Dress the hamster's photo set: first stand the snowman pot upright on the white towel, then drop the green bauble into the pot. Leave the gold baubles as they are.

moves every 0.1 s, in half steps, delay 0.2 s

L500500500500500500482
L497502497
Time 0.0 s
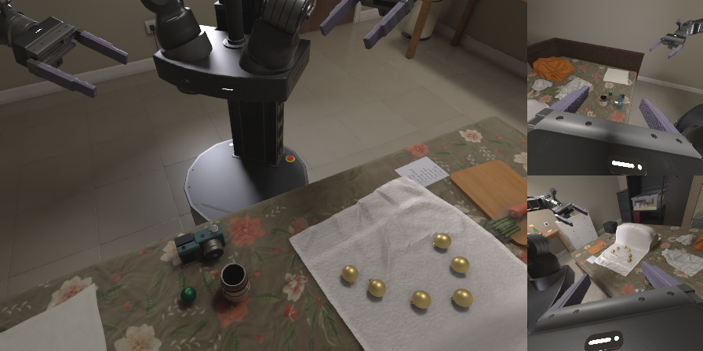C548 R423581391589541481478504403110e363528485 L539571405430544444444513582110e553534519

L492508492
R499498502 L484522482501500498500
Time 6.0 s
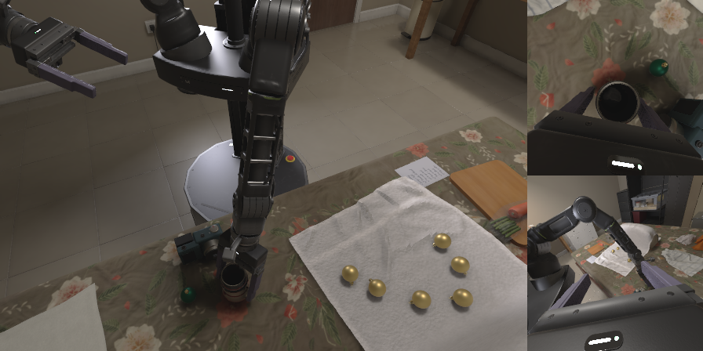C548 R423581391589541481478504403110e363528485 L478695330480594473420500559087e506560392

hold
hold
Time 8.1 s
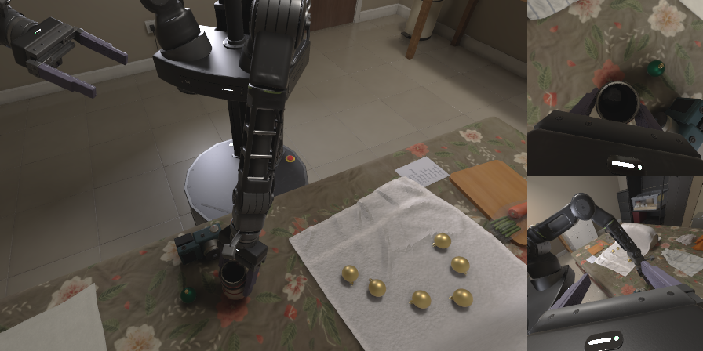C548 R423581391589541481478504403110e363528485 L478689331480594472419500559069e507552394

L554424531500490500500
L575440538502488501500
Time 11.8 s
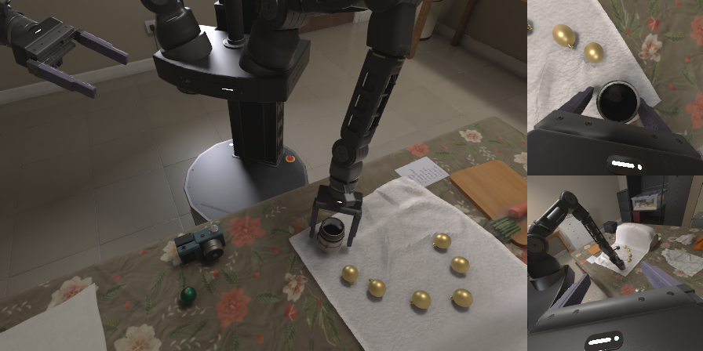C548 R423581391589541481478504403110e363528485 L543692363490594467404500528092e560547413

L489412511500502500500
L465414500500504500500
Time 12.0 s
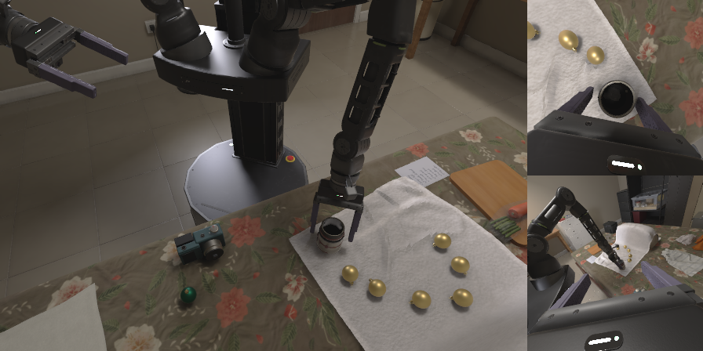C548 R423581391589541481478504403110e363528485 L543685364490594467404500528092e559539417

L437426489500508500500
L417454476500512500500
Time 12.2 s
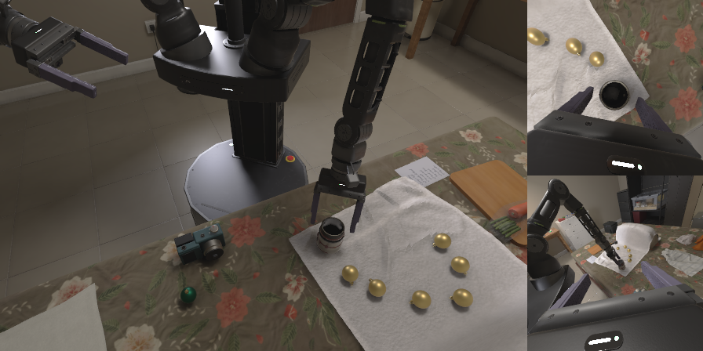C548 R423581391589541481478504403110e363528485 L541675365490594467404500529092e554531420

L407480467500516500500
L403494463500518500500
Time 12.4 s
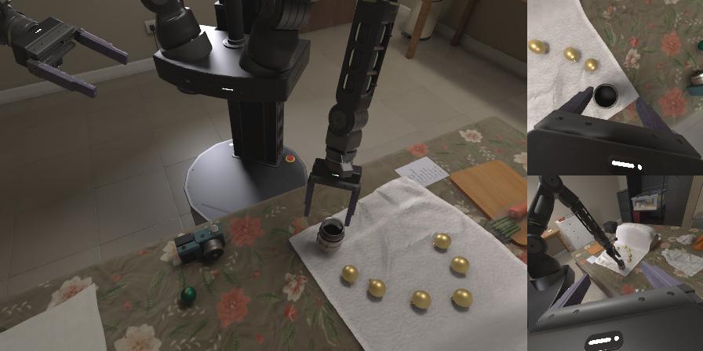C548 R423581391589541481478504403110e363528485 L531667362489594467406500533092e546526419

L401500462500520500500
L400502460499520502500
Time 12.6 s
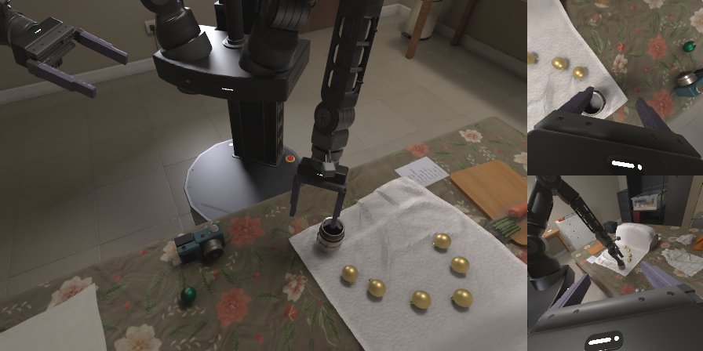C548 R423581391589541481478504403110e363528485 L523666359487594468408500538092e539526415

L401502462499520502500
L401502462498520499500
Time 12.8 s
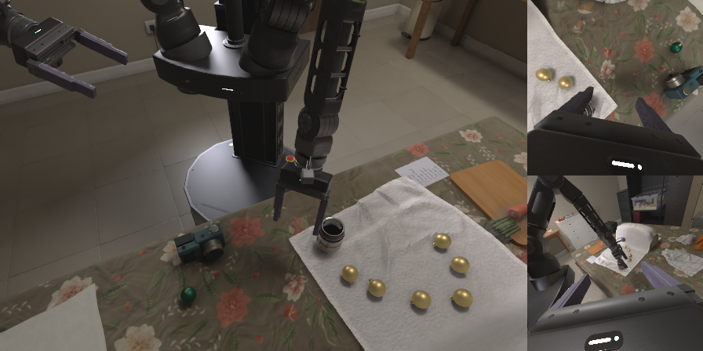C548 R423581391589541481478504403110e363528485 L512667355484594469411500545092e532527411

L401502462498518499500
L401502462499518502500
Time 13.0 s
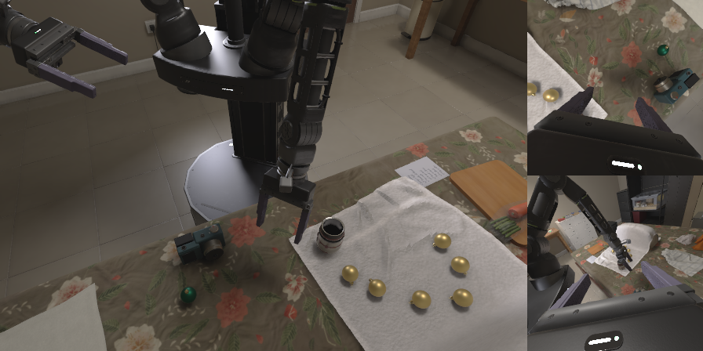C548 R423581391589542481478504403110e363528485 L501667350482594470414500552092e524529407

L403502463499520502500
L403502463497520501500e441530481
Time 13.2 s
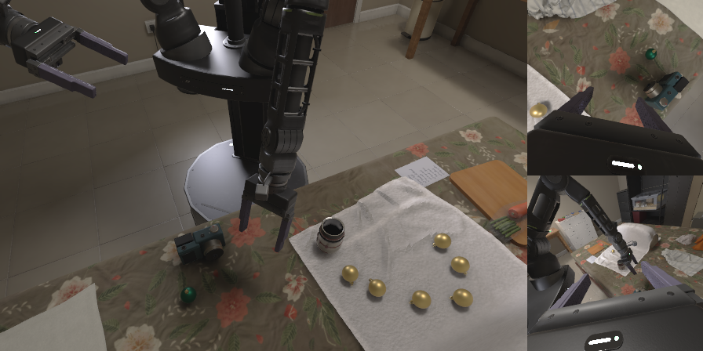C548 R423581391589541481478504403110e363528485 L489668346480594471418500558092e516531405

L403504461498518499500e442534482
L407514463500516500500e442544482
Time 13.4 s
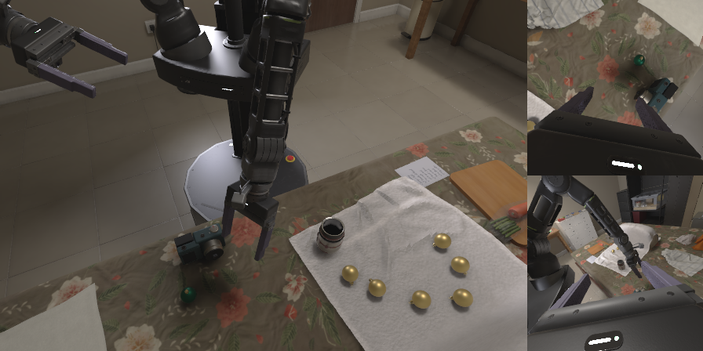C548 R423581391589541481478504403110e363528485 L479668342477593473423500564092e509534403

L415524464499512502500e443552480
L433534469497508501500e454556481
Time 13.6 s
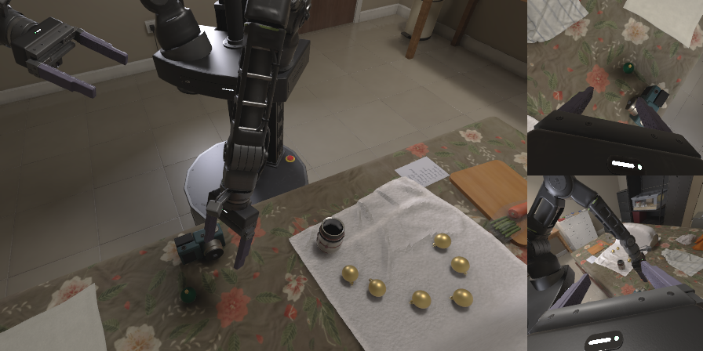C548 R423581391589541481478504403110e363528485 L468669337476594474427500569092e502539401

L450540475497504501500e464556483
L469542480
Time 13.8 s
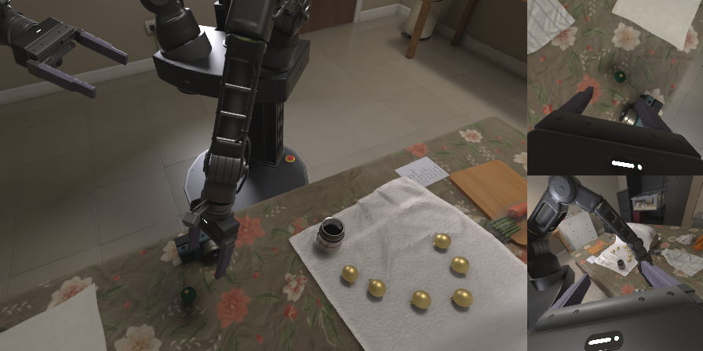C548 R423581391589541481478504403110e363528485 L459672333474593475430500572092e497545399

L482536486
L492526492
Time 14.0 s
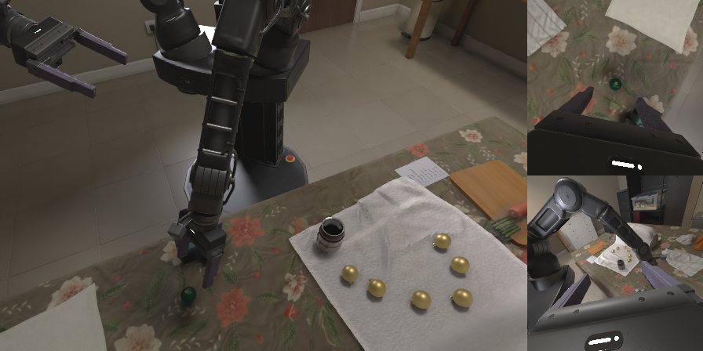C548 R423581391589541481478504403110e363528485 L454677331474593475431500573092e494550397

L497516497
L500506500
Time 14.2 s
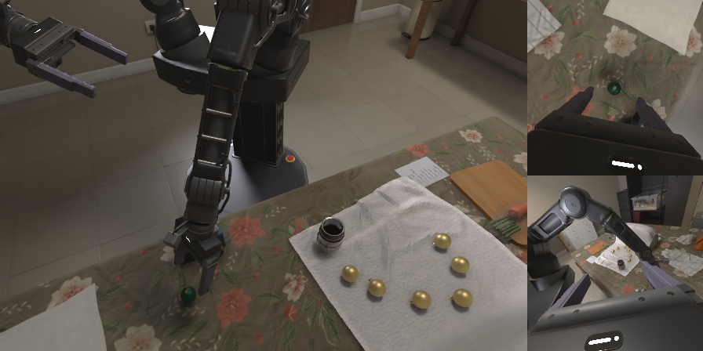C548 R423581391589541481478504403110e363528485 L452681329474593475431500573092e493554397

hold
hold
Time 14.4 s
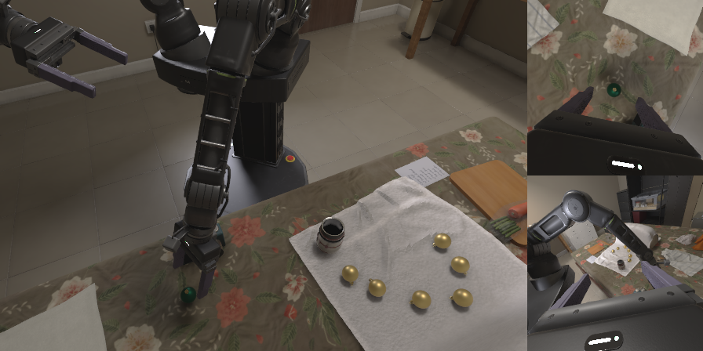C548 R423581391589541481478504403110e363528485 L452683329474593475431500573092e492555396

hold
L502498501500502500500
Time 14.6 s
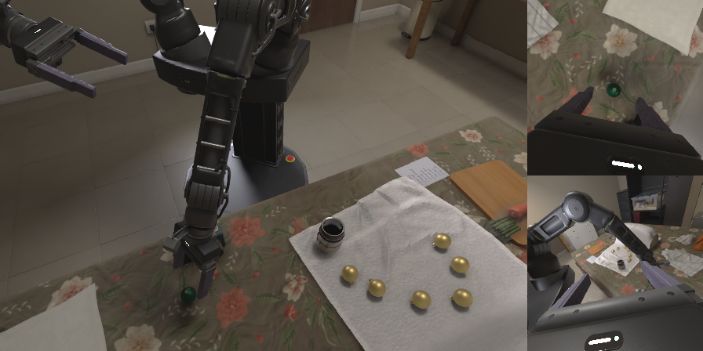C548 R423581391589541481478504403110e363528485 L452683329474593475431500572092e493555396

L503498499
L503498499500500500500
hold
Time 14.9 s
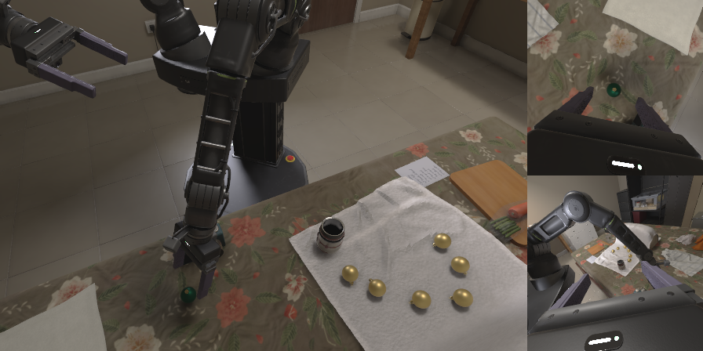C548 R423581391589541481478504403110e363528485 L452683329474593475432500573092e493555396

hold
L498504499500500500468
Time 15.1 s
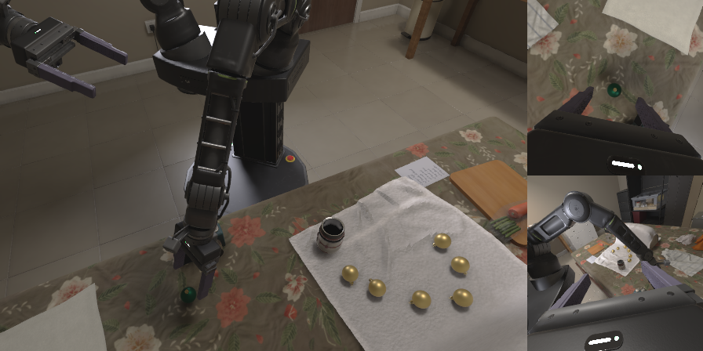C548 R423581391589541481478504403110e363528485 L452683329474593475432500573092e493555396

L497514497
L497528492
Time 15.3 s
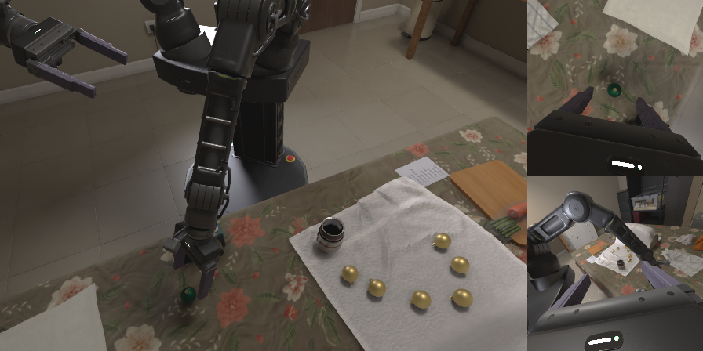C548 R423581391589541481478504403110e363528485 L452683329474593475432500573092e493555396

L493540491
L489542489
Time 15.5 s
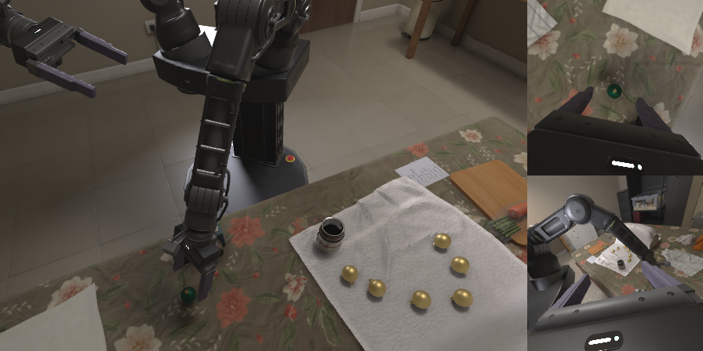C548 R423581391589541481478504403110e363528485 L451686328474593476432500573084e492559395

L489540489
L493532491500498500500
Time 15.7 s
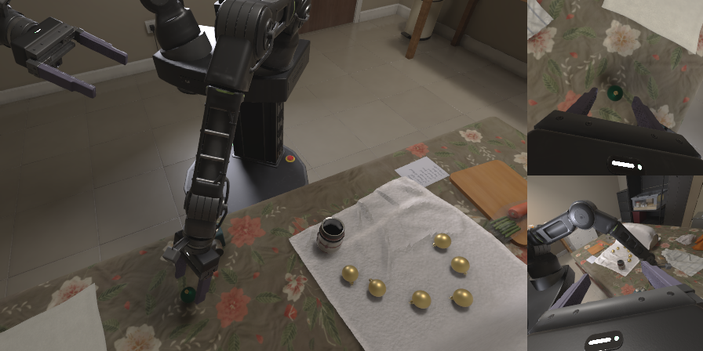C548 R423581391589541481478504403110e363528485 L450691326474593476432500573066e491564395

L494526493
L495516496
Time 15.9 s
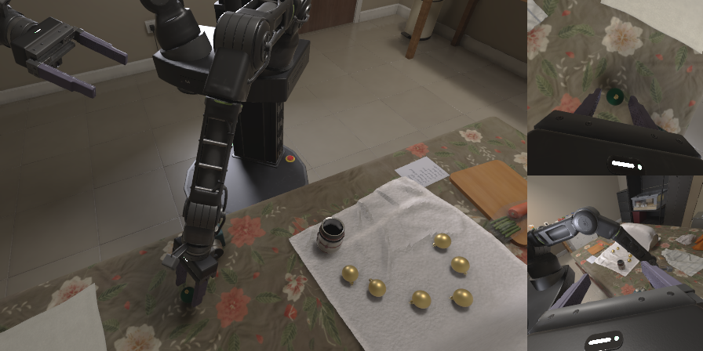C548 R423581391589541481478504403110e363528485 L449695325474593476431500573060e489569394

L498508499497500501500
L500502500
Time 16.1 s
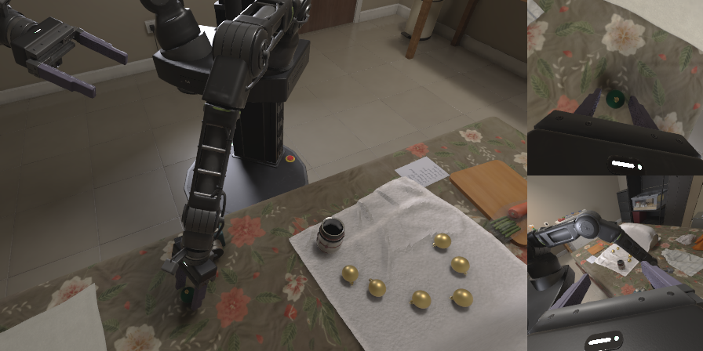C548 R423581391589541481478504403110e363528485 L449697325474594476431500572060e489571394

hold
hold
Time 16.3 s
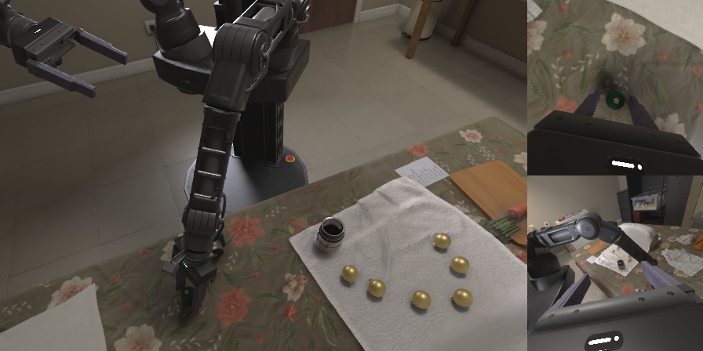C548 R423581391589541481478504403110e363528485 L448698324474593475431500572060e489572394

hold
L500498500500500500497
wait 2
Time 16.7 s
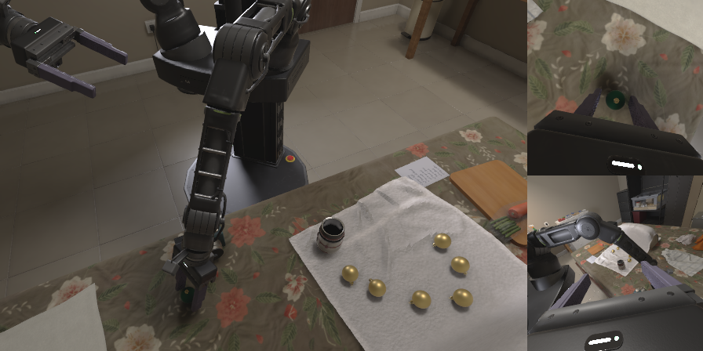C548 R423581391589541481478504403110e363528485 L448698324474593475431500572060e489572394

L501498503
L501498503500500500497
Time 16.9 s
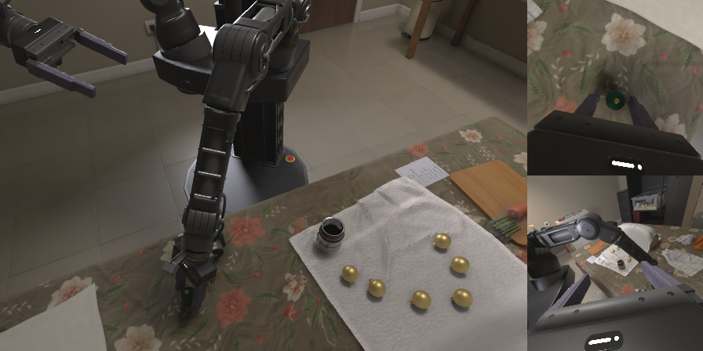C548 R423581391589541481478504403110e363528485 L448698324474593475431500572059e489572394

hold
L502498501500500500497
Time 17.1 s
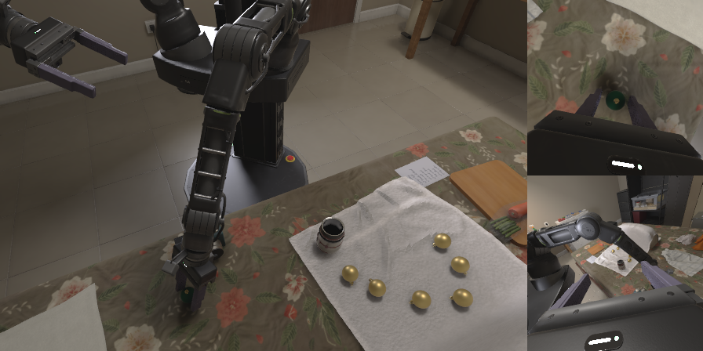C548 R423581391589541481478504403110e363528485 L448698325474593475431500572054e489572394

hold
L502498501500500500497
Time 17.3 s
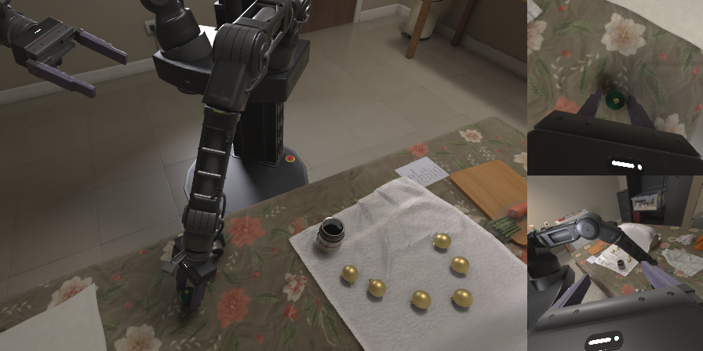C548 R423581391589541481478504403110e363528485 L448698324474593475431500572051e489572394

hold
L500498500500500500497
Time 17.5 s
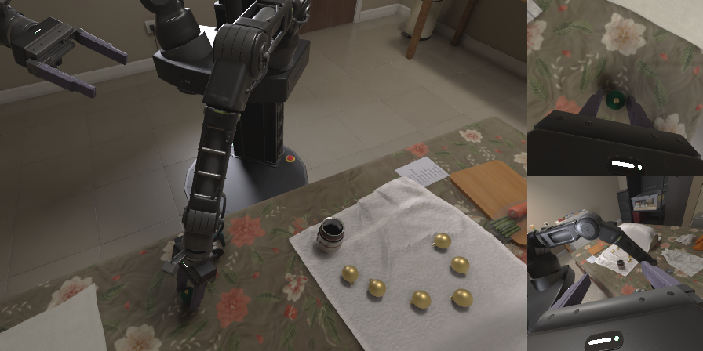C548 R423581391589541481478504403110e363528485 L448698324474593475431500572048e489572394

hold
L501498503500500500497
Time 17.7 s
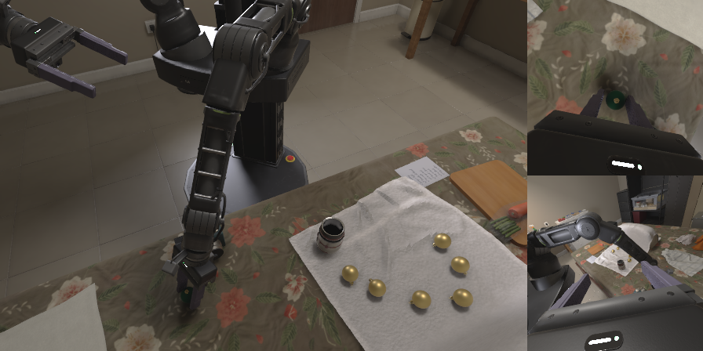C548 R423581391589541481478504403110e363528485 L448698324474593475431500572045e489572394

hold
L500498500499500502497
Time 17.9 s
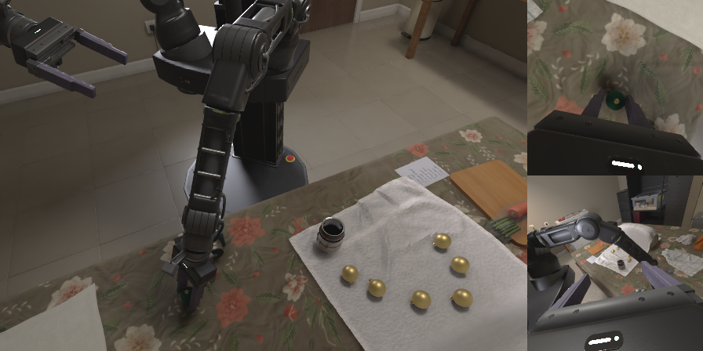C548 R423581391589541481478504403110e363528485 L448698324474593475431500573042e489572394

L500498500
L502498501500500500497
